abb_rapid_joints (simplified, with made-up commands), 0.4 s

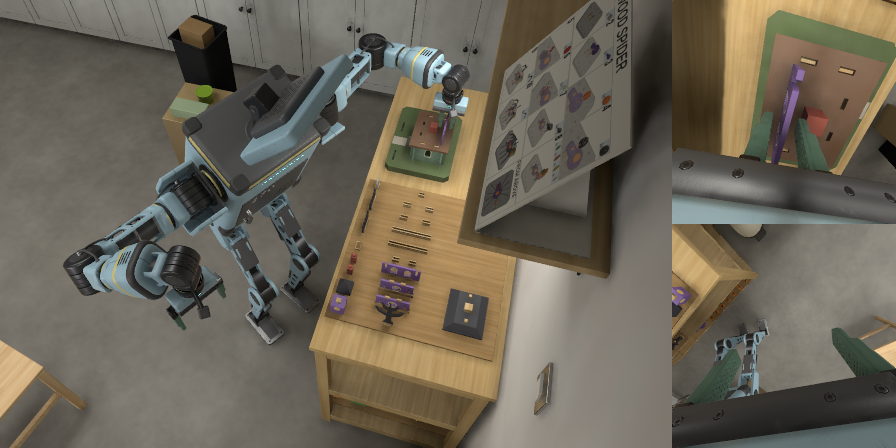R joints 170 77 -113 110 -66 115 -144, 356 -430 386, 1 1 -100, 0 -100 -1, 110. L joints 121 111 -95 101 88 -93 -70, 262 655 166, 0 0 -100, -87 -49 0, 28. Torso joints 437. Base. Camera 1019 -601 1634, -41 38 -83, 69 72 -1
T_ROB_R: MoveAbsJ [169.6,77.2,-113.1,110.4,-66.2,115.1,-143.8], v10, fine, tool0;
T_ROB_R: g_MoveTo 110.0;
T_ROB_L: MoveAbsJ [121.2,110.8,-94.6,101.0,87.8,-93.5,-70.4], v10, fine, tool0;
T_ROB_L: g_MoveTo 27.6;
Set_torso [437.4];
Set_base [0.0,0.0,0.0];

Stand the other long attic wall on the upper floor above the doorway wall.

T_ROB_L: MoveAbsJ [121.2,109.9,-87.9,101.5,89.3,-100.1,-69.1], v150, fine, tool0;
Set_base [0.0,-0.1,0.0];
